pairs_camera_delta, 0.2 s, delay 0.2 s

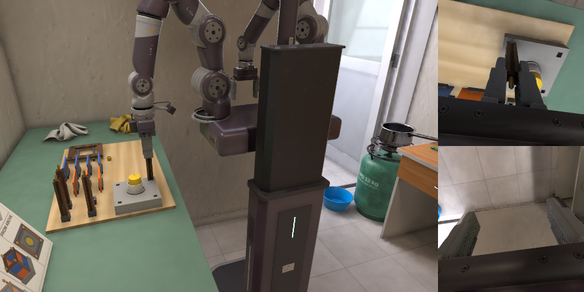R 113 -222 1348, 0 91 41, -94 14 -31, 94. L -228 21 974, 0 91 41, 34 39 -86, 17. Base. Camera 563, 1 -91 -41

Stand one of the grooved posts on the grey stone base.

R: position x=+0 y=+0 z=+0 | L: position x=+0 y=+1 z=+1 grip=+18
